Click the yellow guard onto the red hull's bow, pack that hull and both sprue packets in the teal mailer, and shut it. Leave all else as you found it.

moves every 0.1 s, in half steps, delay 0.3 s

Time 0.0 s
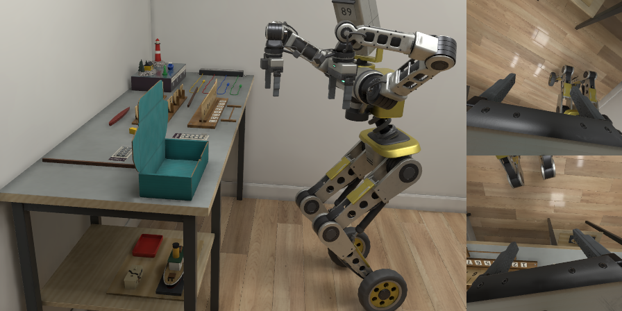C521 R539616714500600500517500401110e550571785 L583604634500600500483500599110e654562628

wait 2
L501506496
L502514486503500500500
L503526479506502503500
L505536474507504501500e507544471
L503548473507506501500e504554466
L499560472510508501500e501564463
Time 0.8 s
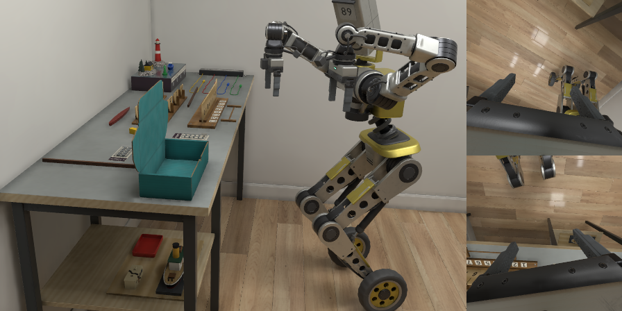C521 R539616714500600500517500401110e550571785 L584607632499600502483498599110e655566626

L495570476510510501500e494572462
L488580484510514501500e486580462
L480586495508520500500e476586464
L472590507508526500500e465588468
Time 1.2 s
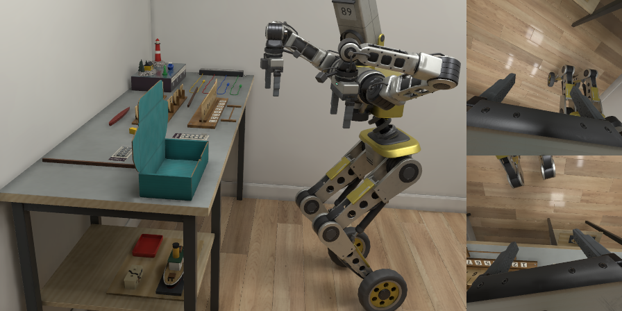C521 R539616714500600500517500401110e550571785 L584620626499600509489490599110e655580618

L464592521507530501500e455590472
L456588536504534501500e440586477
L448582548501538501500e431582483
L446574556499540501500e423572492
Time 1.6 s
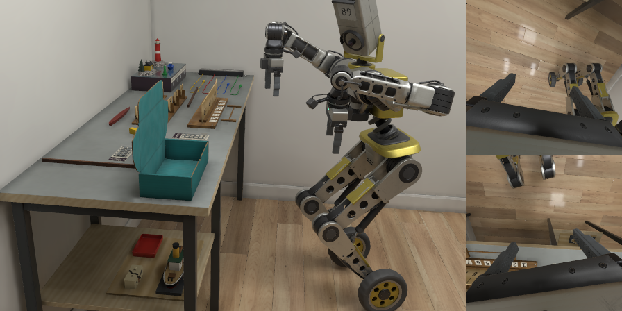C521 R539616714500600500517500401110e550571785 L578639627501599516508484598110e648599611

L446564565497542503500e421558501
L445552569495544506500e417548508
L448542569492544506500e421542512
L453532566489540506500e422532518
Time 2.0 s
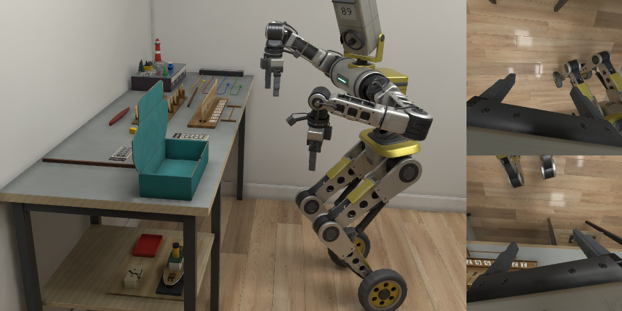C521 R539616714500600500517500401110e550571785 L566656639505599515537484592110e631615609

L460524561489536506500e431520519
L466518555490532508500e439512520
L472512545492528506500e453508516
L479508535493522505500e462506514
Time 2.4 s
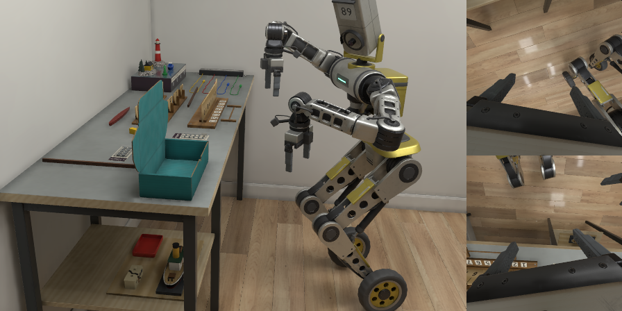C521 R539616714500600500517500401110e550571785 L556663654504600506564493577110e614622613

L485506522496514504500e478504509
L492502512497506503500e487500505
L499500504499502501500
L500500500
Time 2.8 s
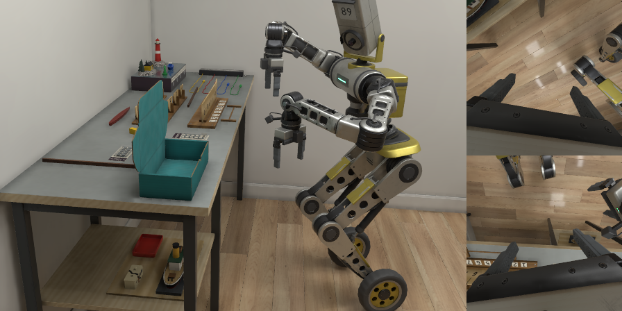C521 R539616714500600500517500401110e550571785 L551665661501600501576499565110e606623615

hold
hold
R500498500 L500498500
R500492500e500490500 L500492500e500492500
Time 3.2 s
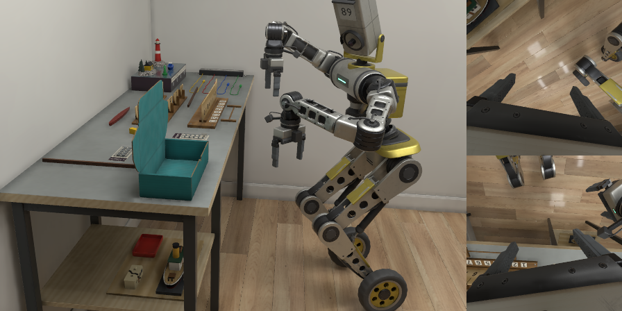C521 R539616714500600500517500401110e550572784 L551665662500600500577500564110e605623616

R500480500e500478500 L500480500e500478500
R500466500e500466500 L500466500e500466500
R500456500e500460500 L500456500e500460500
R500448500e501454499 L500446500e499456501
R500450500e501454499 L500448500e500454500
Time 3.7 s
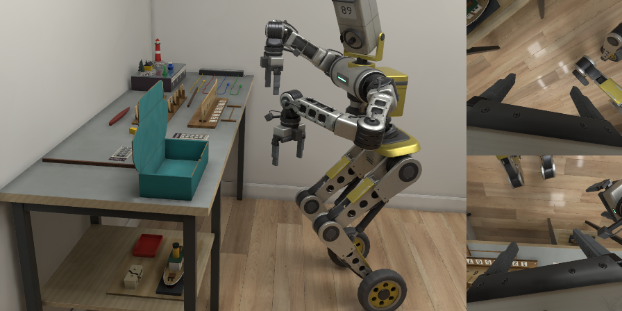C521 R539613714500600500517500401110e550567784 L551662662500600500577500564110e605619616

R500454500e500456500 L500456500e500456500
R500458500e500458500 L500462500e501458499
R500460500e500460500 L500460500e500460500
R500460500e500460500 L500458500e500460500
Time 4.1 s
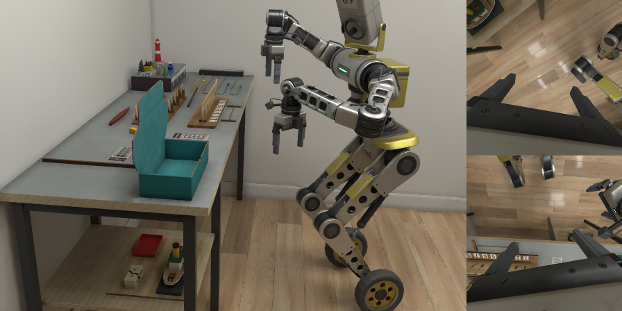C521 R539602714500600500517500401110e550557784 L551651662500600500577500564110e605609616

R500460500e500460500 L500460500e500460500
R500460500e500460500 L500462500e500460500
R500462500e500460500 L500462500e501460499
R500462500e500460500 L500462500e501460499
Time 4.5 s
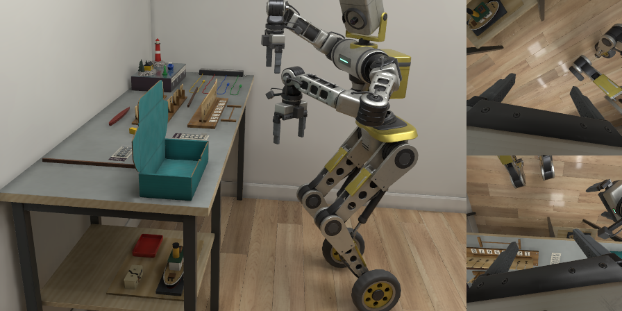C521 R539594714500600500517500401110e550551784 L551643662500600500577500564110e605602616

R500462500e500460500 L500460500e500462500
R500462500e500460500 L500462500e500462500
R500466500e499462501 L500466500e503462500
R500474500e496466502 L500474500e503464500
